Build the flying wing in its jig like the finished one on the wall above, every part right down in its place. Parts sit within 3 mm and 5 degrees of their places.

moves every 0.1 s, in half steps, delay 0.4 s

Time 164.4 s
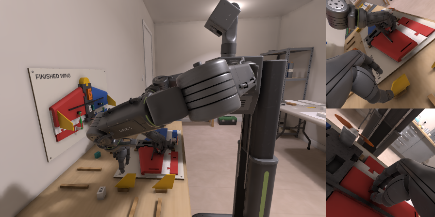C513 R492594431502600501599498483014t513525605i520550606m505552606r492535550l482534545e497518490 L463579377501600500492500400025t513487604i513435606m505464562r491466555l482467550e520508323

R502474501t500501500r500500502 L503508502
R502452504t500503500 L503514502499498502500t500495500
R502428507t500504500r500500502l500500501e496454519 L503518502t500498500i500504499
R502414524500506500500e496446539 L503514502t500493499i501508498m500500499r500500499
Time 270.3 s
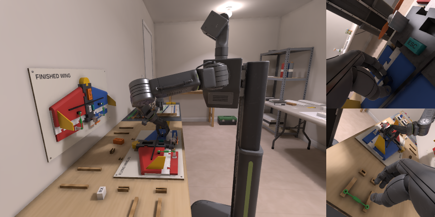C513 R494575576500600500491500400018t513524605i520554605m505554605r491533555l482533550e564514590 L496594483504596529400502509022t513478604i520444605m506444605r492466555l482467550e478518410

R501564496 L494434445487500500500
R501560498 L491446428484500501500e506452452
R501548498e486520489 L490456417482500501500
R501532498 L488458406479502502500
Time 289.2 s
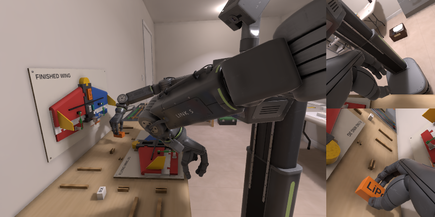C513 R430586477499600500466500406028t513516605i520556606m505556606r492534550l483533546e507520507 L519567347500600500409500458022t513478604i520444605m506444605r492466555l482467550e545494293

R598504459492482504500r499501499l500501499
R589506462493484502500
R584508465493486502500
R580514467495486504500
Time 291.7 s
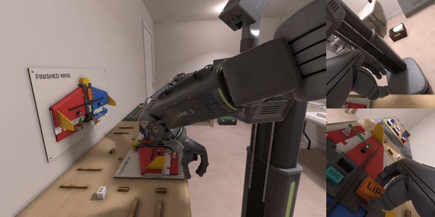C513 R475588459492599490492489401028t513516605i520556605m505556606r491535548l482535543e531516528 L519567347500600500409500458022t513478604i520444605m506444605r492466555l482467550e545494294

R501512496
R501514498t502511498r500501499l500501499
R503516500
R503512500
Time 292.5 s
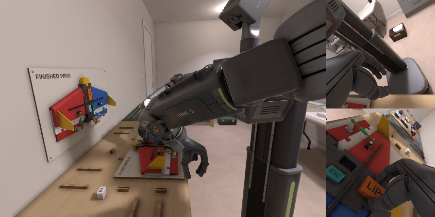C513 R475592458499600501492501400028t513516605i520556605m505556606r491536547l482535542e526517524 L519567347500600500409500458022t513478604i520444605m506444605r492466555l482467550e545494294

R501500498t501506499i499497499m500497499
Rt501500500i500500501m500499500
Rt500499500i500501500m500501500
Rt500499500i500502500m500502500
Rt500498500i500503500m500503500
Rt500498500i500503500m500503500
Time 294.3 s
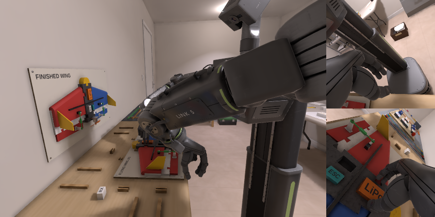C513 R475590458499600501492501400043t512512605i520567606m505567606r491534554l482532548e526516525 L518567347501600500411500454022t513478604i520444605m506444605r492466555l482467550e545494293

R479498434499532502500 L484500485499450502500e529502484
R477500430499534502500 L484498485499450502500e533504482
R473502422500536500500 L484498485500450500500e532504484
R472504414500540500500 L484498485502452501500
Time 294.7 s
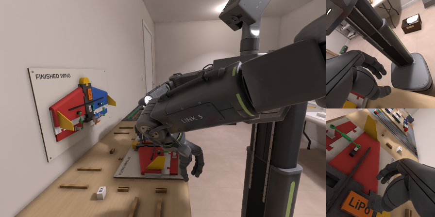C513 R472585450500600502480502402043t512512605i520567606m505567606r492534555l482532549e522515522 L516567345501600500424501435022t513478604i520444605m506444605r492466555l482467550e549495290

R468504406497544500500 L484500485502452501500e536516482
R466504402497548500500 L484500485500452500500e535518484
R464504401497548500500 L485500486500450500500
R464506401499550502500 L485498486500450500500
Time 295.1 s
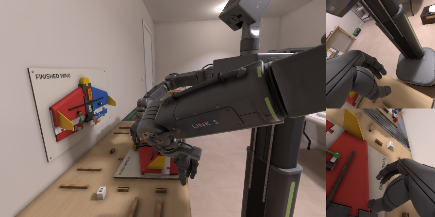C513 R468586439500600502462502408043t512512605i520567606m505567606r492534556l482533550e515515517 L513567343500600500445500417022t513478604i520444605m506444605r492466555l482467550e554496288

R464504401498550503500 L484498488499452502500e532522487
R466504402499550502500 L484498488499452502500e531520488
R466504402499548502500 L485498486500452500500e530514490
R466506402500548503500 L484500485500450500500e529506492
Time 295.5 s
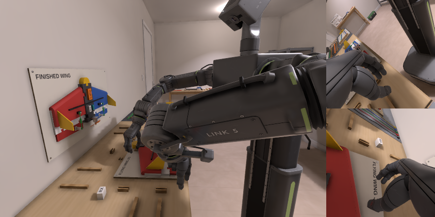C513 R462587423501600501440502420043t512512605i520567606m505567606r492534556l482533550e506519505 L510567340501600500470500405022t513478604i520444605m506444605r492466555l482467550e560498285

R466506402500548503500 L482498487502450501500e528502493
R468506403499548502500 L484498488499450502500
R465504404499550502500 L484498488499452502500
R465506404499550502500 L484498488500452500500
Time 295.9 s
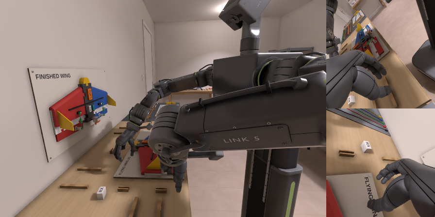C513 R456588407501600501420501440043t512512605i520567606m505567606r492534556l482533550e498524490 L507567338500600500498500400022t513478604i520444605m506444605r492466555l482467550e566501283

R467506408500548500500e502510357 L483498490500452500500
R471506416502542501500 L483498490500452500500e519510494
R477504430502536501500 L484498488500452500500e518508496
R484502448500528503500 L486498489500452500500
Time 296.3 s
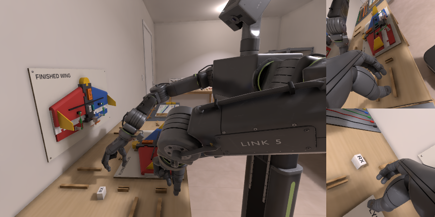C513 R450589390501600500407501464043t512512605i520567606m505567606r492534556l482533550e494529470 L504567335500600500526500404022t513478604i520444605m506444605r492466555l482467550e571501282

R490502467499520502500 L484498491500450503500
R495500484 L484498491499450502500
L483498490499450502500
L483498490500452500500
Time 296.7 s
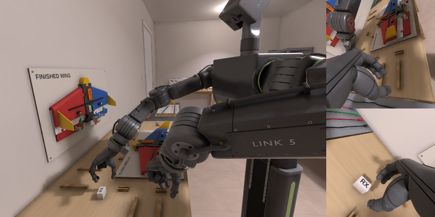C513 R444590375501600500401501488043t512512605i520567606m505567606r492534556l482533550e495530448 L500567333501600500552500414022t513478604i520444605m506444605r492466555l482467550e574502281

L483498490500452500500
L484498488500450500500
L484498488500452500500
L486498489500456500500
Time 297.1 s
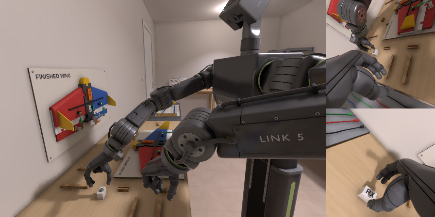C513 R442590370500600500400500496043t512512605i520567606m505567606r492534556l482533550e497530440 L498567331500600500571500430022t513478604i520444605m506444605r492466555l482467550e576503281

L488498493500462500500
L491498496499470502500
L494498498499480502500
hold
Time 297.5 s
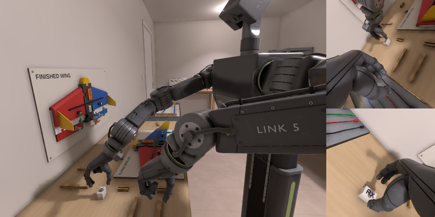C513 R442590370500600500400500496043t512512605i520567606m505567606r492534556l482533550e497530440 L494567328501600500590499456022t513478604i520444605m506444605r492466555l482467550e576503281

hold
hold
hold
hold
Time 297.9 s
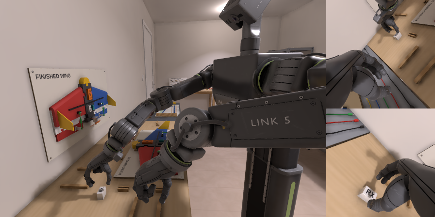C513 R442590370500600500400500496043t512512605i520567606m505567606r492534556l482533550e497530440 L492567327500600500596500473022t513478604i520444605m506444605r492466555l482467550e575503281

hold
R504498505 L502498504
R502498507
hold
L502498504
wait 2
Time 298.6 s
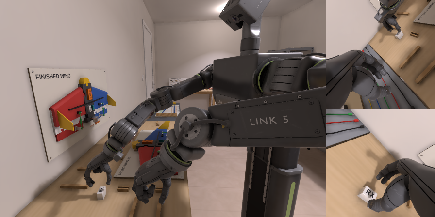C513 R442590370500600500400500496043t512512605i520567606m505567606r492534556l482533550e497530440 L492567327500600500597500474022t513478604i520444605m506444605r492466555l482467550e575503281

R500508503t500505500i500495500m500495500
R500518503i500494500m500494500
R500528503t500505500
R500532503t500505500i500493500m500494500
R500530503t500505500i500493500m500494500
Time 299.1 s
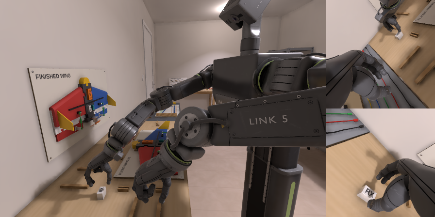C513 R442590371500600500400500496043t512512605i520567606m505567606r492534556l482533550e497530440 L492567327500600500597500474022t513478604i520444605m506444605r492466555l482467550e575503281

R503526502t500505500i500493500m500494500
R503516502t500506499i500493499m500494499
R503508502t500506499i500493499m500494499
Rt500505500i500494500m500494500
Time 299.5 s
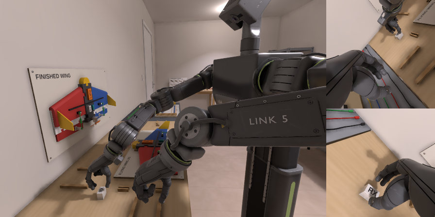C513 R442594371500600500400500496031t512517605i520561606m505560606r492534556l482533550e498532439 L492567327500600500597500474022t513478604i520444605m506444605r492466555l482467550e575503281

Rt500501500i499499500m500499500
Rt501506498i499498499m500499499r500500499l500500499
Rt501507498r500500497l500500498
Rt501509498i499496499m500496499
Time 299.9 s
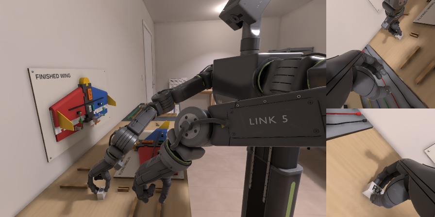C513 R442597371500600500400500496018t512523605i520553605m505553605r492534556l482533550e499534438 L492567327500600500597500474022t513478604i520444605m506444605r492466555l482467550e575503281

Ri499495499l500500498
R503488502r500500498l500500498
R503474502r500500498
R503448502
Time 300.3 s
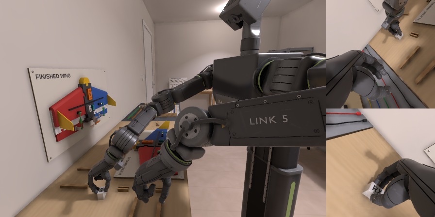C513 R442598371500600500400500496017t513523604i520552605m506553605r492534554l482533549e499534438 L492567327500600500597500474022t513478604i520444605m506444605r492466555l482467550e575503281

R502422504500498500500r500501498l500501498
R507402508502496501500e477452528
R513392512502492501500e474444535
R525394524500484503500e470430557
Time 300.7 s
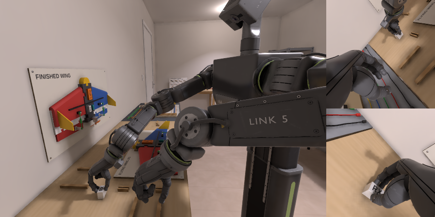C513 R442595371500600500400500496016t513523605i520552606m506552606r492534552l482533547e499534439 L492567327500600500597500474022t513478604i520444605m506444605r492466555l482467550e575503281

R540404540502472504500e470420583
R558430556502462504500e476428599
R568460566502456504500e486448609
R574486571502454504500
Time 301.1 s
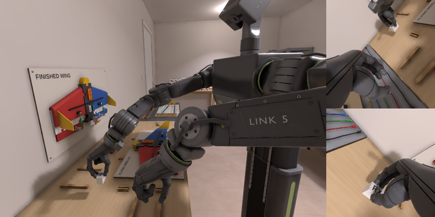C513 R443580372499600500400499494016t513523605i520552606m506552606r492534550l482534545e495527443 L492567327500600500597500474022t513478604i520444605m506444605r492466555l482467550e575503281

R574502571502452504500
R574506571502452504500
R574510571502450504500
R575512574501450506500
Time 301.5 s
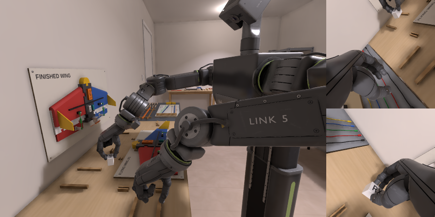C513 R452569380495600501404496473016t513523605i520552606m506552606r492534550l482534545e491515458 L492567327500600500597500474022t513478604i520444605m506444605r492466555l482467550e575503281

R575514574501450506500
R574514575499450504500
R572514577499450504500
R570516580499452504500
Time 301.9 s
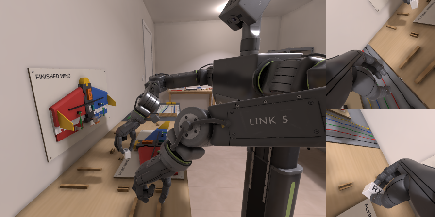C513 R463570391492600500415493448016t513523605i520552606m506552606r492534550l482534545e492514477 L492567327500600500597500474022t513478604i520444605m506444605r492466555l482467550e575503281

R570518583496452505500
R570520587496450505500
R568520593496450505500
R564524601498450503500t500507498i500496499m499496498
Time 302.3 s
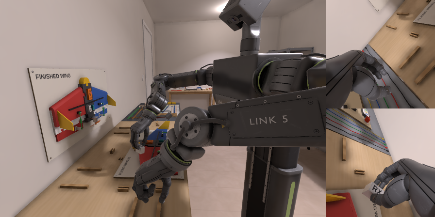C513 R475572403488599497433490426016t513523605i520552606m506552606r492534550l482534545e498515494 L492567327500600500597500474022t513478604i520444605m506444605r492466555l482467550e575503281

R561526608498450503500
R555530614496454502500
R542532617495460504500e592472567
R529534614495466504500e596492559
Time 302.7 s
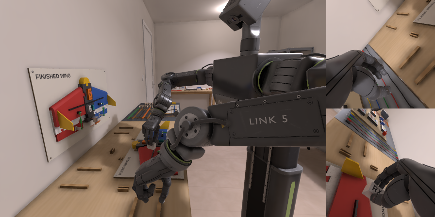C513 R486576418487599492457487411016t513523605i520552606m506552606r492534550l482534545e510514511 L492567327500600500597500474022t513478604i520444605m506444605r492466555l482467550e575503281

R513534610495476504500e591512546
R503532600496482502500e576518535
R496524579
R494516555
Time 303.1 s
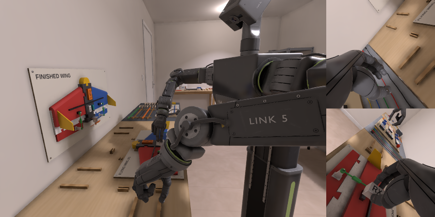C513 R494581436488598487481485403016t512523604i520551606m505552605r492534550l482534545e525508525 L492567327500600500597500474022t513478604i520444605m506444605r492466555l482467550e575503281

R496510529
hold
hold
hold
